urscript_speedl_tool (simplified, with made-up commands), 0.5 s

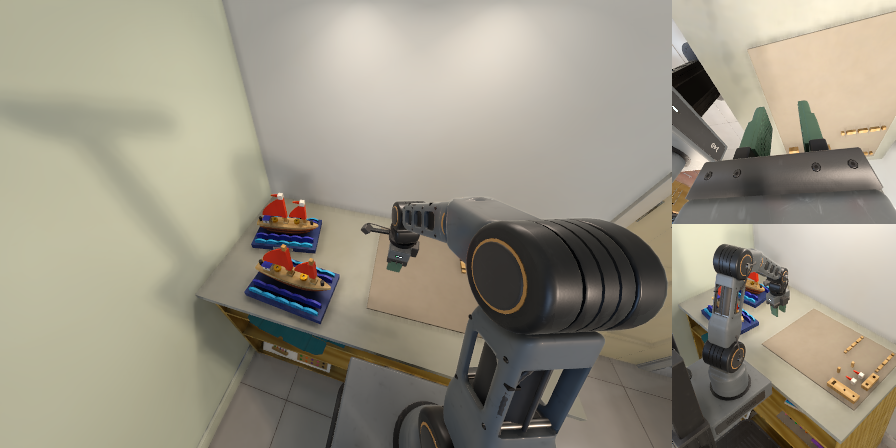R 175 555 388, 0 100 0, 29 0 96, 35. Base. Camera 1555, 0 71 70, 100 0 0

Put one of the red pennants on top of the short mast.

speedl(in_tool([-0.222, 0.052, 0.056, 0.00, 0.00, 0.08]), a=5)
rq_move(161)
set_base([0.000, 0.000, 0.000])
